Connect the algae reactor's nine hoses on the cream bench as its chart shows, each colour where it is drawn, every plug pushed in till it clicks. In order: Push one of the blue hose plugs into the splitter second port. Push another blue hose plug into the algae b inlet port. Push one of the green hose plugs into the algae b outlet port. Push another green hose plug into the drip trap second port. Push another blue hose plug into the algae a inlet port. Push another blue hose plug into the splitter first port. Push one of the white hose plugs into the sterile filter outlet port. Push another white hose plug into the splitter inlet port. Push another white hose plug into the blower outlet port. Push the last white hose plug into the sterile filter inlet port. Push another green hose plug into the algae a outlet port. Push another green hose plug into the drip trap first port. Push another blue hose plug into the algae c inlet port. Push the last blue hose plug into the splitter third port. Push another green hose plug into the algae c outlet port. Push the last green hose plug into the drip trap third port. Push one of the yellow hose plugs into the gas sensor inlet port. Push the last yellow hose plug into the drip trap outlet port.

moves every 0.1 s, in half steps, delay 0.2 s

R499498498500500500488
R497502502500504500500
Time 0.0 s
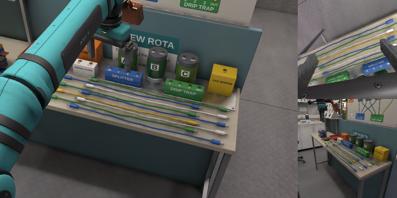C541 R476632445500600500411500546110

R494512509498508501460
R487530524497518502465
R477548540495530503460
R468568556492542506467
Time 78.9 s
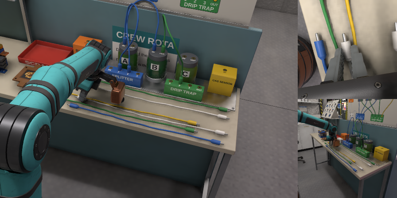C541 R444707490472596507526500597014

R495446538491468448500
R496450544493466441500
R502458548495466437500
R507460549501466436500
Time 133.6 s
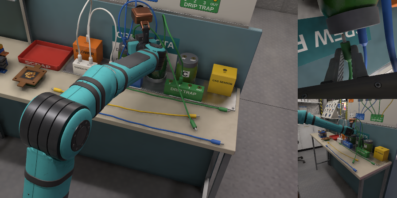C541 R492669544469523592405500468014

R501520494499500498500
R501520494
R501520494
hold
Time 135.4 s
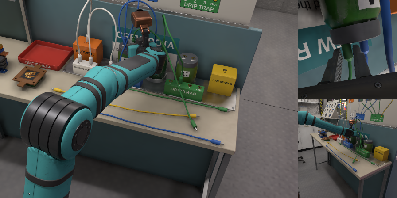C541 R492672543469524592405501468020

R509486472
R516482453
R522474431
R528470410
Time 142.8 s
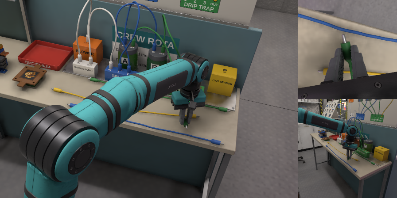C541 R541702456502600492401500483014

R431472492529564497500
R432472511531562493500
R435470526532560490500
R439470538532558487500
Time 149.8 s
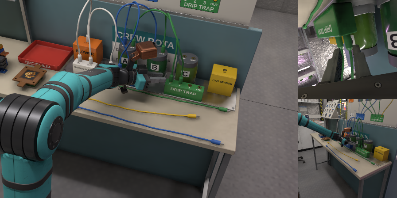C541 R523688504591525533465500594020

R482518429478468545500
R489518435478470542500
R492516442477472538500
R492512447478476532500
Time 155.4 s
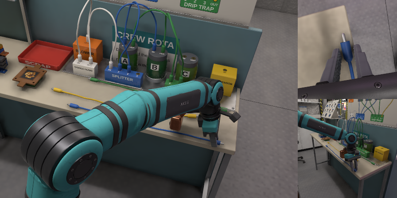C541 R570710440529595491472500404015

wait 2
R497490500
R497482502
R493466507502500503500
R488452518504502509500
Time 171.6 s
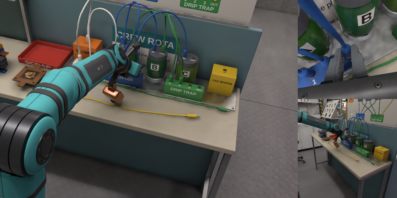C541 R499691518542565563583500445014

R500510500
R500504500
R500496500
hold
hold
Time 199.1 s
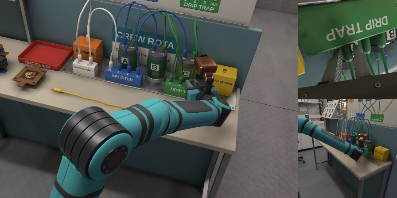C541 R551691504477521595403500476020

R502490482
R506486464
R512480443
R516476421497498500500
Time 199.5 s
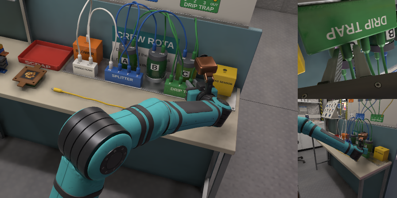C541 R552691503477521595403500476020

R516476408494494499500
R511482404488488496500
R503488410478480493503
R491498421468470488500
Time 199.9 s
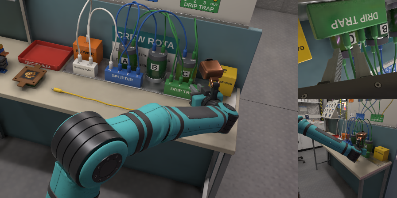C541 R555687488475523594403500474020

R485506430460462484500
R480512440454456479500
R481514448453454474500
R483514458455454470500
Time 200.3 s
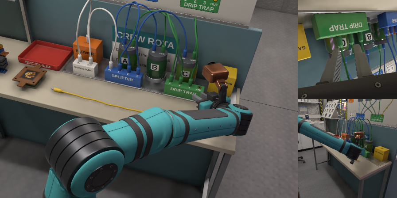C541 R554687475462542582410501457023

R485514464457452469500
R487514475459452465500
R489514481462452463500
R491512487464454459500
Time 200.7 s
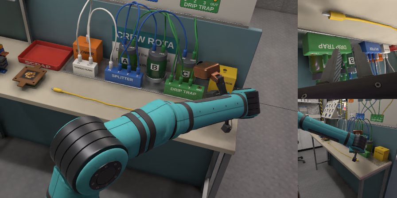C541 R552690468453566559423501437023

R492512491467454457500
R492512496471454455500
R496512501474454455500
R497512509477454453500
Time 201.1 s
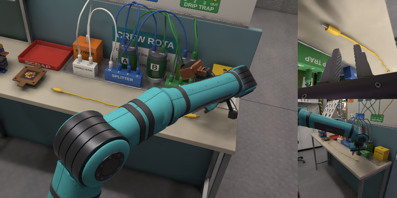C541 R550693465459586529444501417023

R501512519480454450500
R504514527485454450500
R505514531488458452500
R505518528493464461500
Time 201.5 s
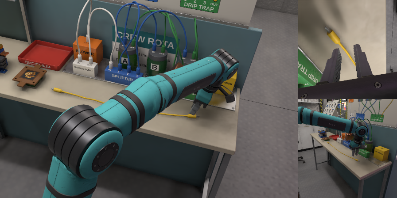C541 R550696467484599505473501404023

R502520523495472469500
R502520513498482480500
R500516507
hold
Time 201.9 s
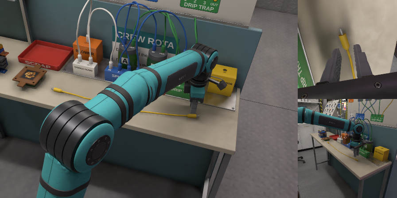C541 R551699471505600500492500400023

hold
hold
hold
R499508498
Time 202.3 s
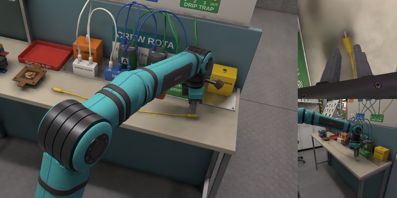C541 R552702472510600500496500400023

R499520498501500502500
R499534498
R499538498
R499534498
R498526497
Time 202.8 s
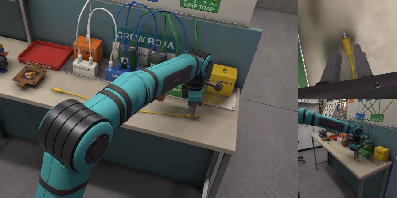C541 R552705472509600500496500400023

hold
R499504498500498500500
hold
hold
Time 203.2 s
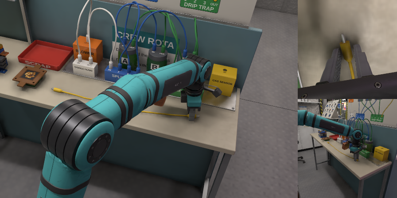C541 R552710472509600500496500400023

hold
R497496500500500500477
hold
hold
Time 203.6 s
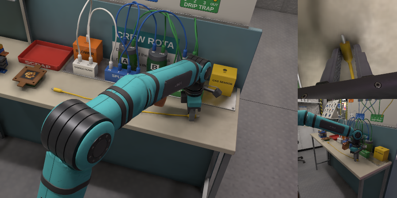C541 R552711472509600500497500400023

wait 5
R502496499
hold
hold
hold
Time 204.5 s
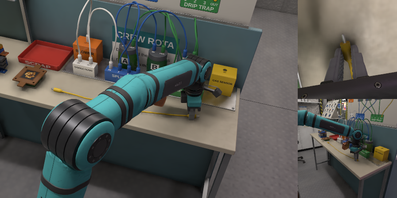C541 R552710472509600500497500400014

hold
R497490500
R499482498501502502500
R505466494500504507500
R517454486500510514500
R534442476502518528500
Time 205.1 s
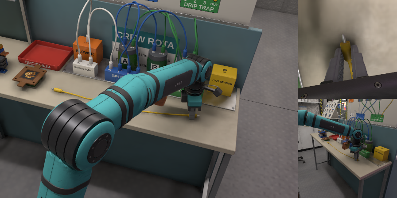C541 R552709472508600500497500400014

R552436466505526538500
R565432464509532548500
R572428470512536555500
R572426491515534560500
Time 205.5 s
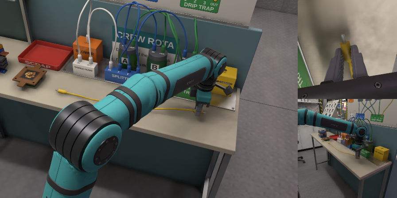C541 R557700469494600501487500401014

R571422514519532562500
R566420542522530560500
R563420566526530558500
R559420585529530555500
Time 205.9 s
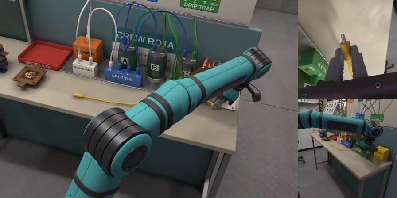C541 R570688467462591514467500406014

R556426598531530554500
R553436604532528553500
R546452612537526553500
R538476615541522555500
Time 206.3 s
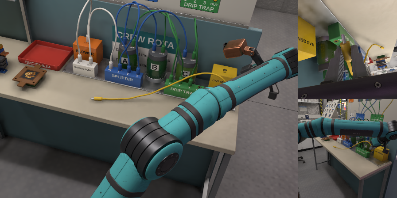C541 R581674480439571536450500413014

R528494614543518555500
R518510609541514552500
R506516600536510545500
R491516582527508532500
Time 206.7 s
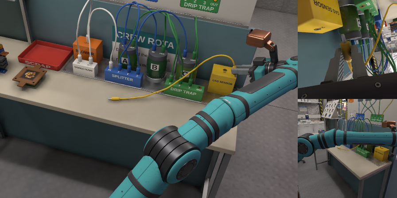C541 R589669502426534559438500422014

R482514561518506522500
R479510539
R483506521
R490502510
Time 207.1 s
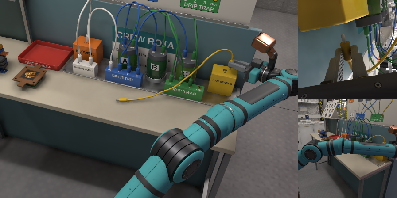C541 R589672515425511565435500424014

R492498503
hold
hold
hold
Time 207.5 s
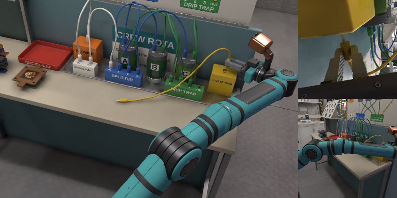C541 R587673517425509565434500425014

hold
hold
hold
R496500501
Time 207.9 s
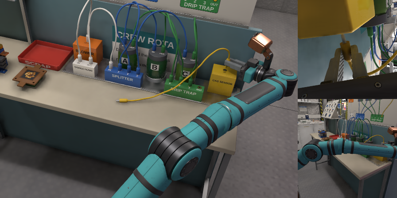C541 R587673517425509565434500425014

R496504501502500499500
R496512501
R496516501
R497518500500498500500
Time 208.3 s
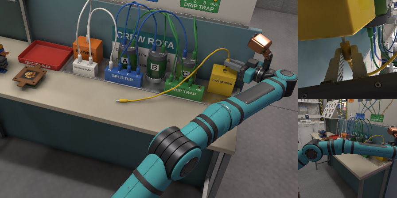C541 R587674518425509565434500425014

R497520500
R497520500
R497522500
R497520500
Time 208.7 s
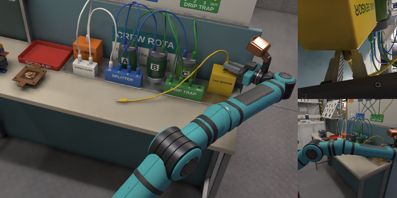C541 R587678518424508565435501424014

R497518500
R497514500
hold
R497504500
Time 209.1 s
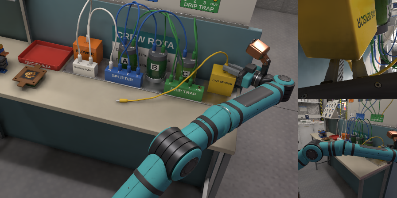C541 R587680518425508565435501424014

R497498500
R497496500
hold
hold
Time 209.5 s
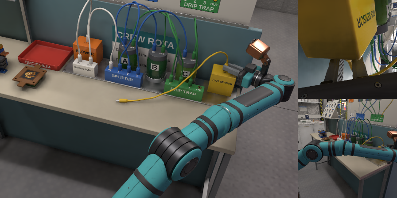C541 R587680518424508565435500424014

R497496500500500500514
R497496500500500500506
hold
hold
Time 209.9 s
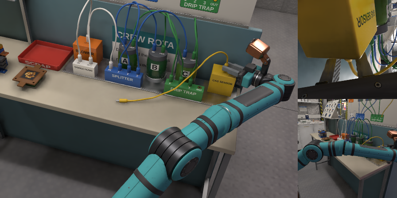C541 R587680518424508565435500424025

R499496498
R504494492
R510492486
R518488473499504498500
R520486462497508495500
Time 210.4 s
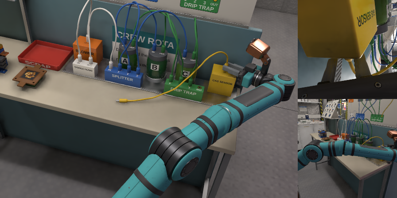C541 R587679517424508565435500424020

R509480447490518490500
R491476438484528484503
R468474437479536480500
R455476439475540478500
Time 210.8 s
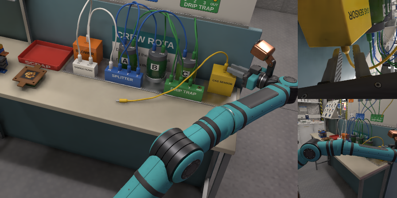C541 R591678512428512568432500427020

R446480440471542479500
R441480436466546480500
R436478433464550479503
R433476428460552481500
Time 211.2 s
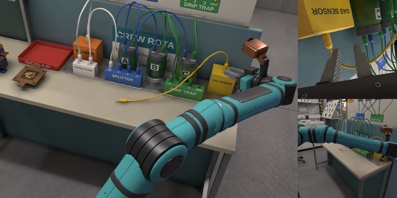C541 R584674501447529580417500445023

R427476427458554485500
R423476424458554488500
R419480425460552491500
R410484424462550495500
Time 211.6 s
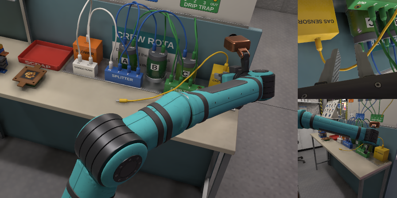C541 R573671489476552582404499473026

R406488424464548498500
R400490426467546501500
R399494429468544503500
R399500436469544505500
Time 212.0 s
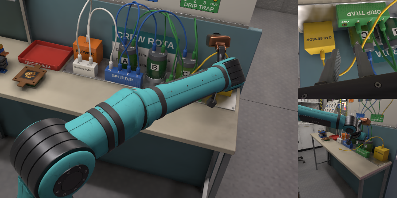C541 R556668474505572569400499507026

R401508449469544507500
R400516465468544510500
R399526478469546515500
R393534487467548518500
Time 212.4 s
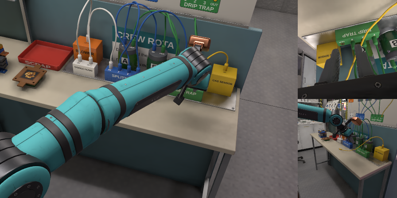C541 R539669464518584552406500534026

R389538492466550521500
R387540498467552526500
R391542508468556527500
R402542524472558529500
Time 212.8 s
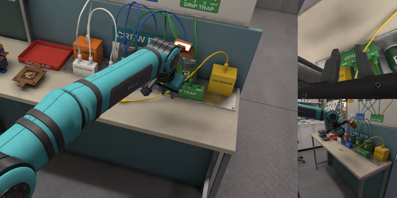C541 R522674462521593531417500556026

R417544541475560530500
R428544558480560531500
R436544569486562532500
R441544573488562532500
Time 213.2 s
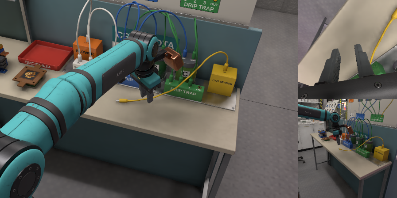C541 R505682465512599508442500582026

R442546574491562533500
R445546572494560533500
R449546567497556531500
R458542556500548524500
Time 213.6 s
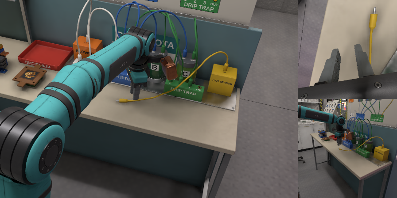C541 R494690477494600499477500597026

R468540542501536519500
R481530525501522512500
R489522512
R495508503502504503500
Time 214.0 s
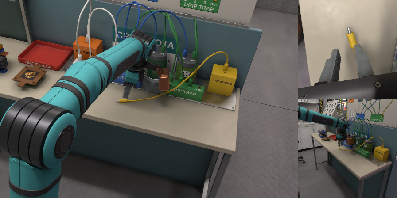C541 R486699489478598502509500600026

hold
R500498497
hold
hold
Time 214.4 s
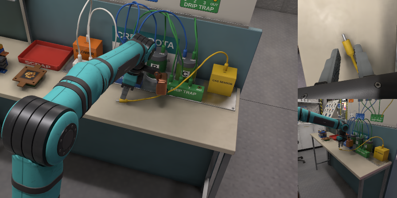C541 R485701490476597503512500599026

hold
R500506497
R502516499499502498500
R502530499
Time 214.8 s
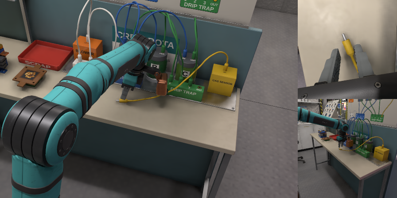C541 R485702490476597504512499599026

R500538500
R499534498
R500524497
R500512497
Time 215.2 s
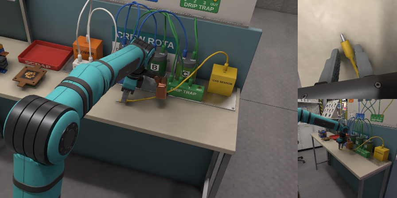C541 R485707490477597503513500599026

hold
hold
hold
R499498498500500500474
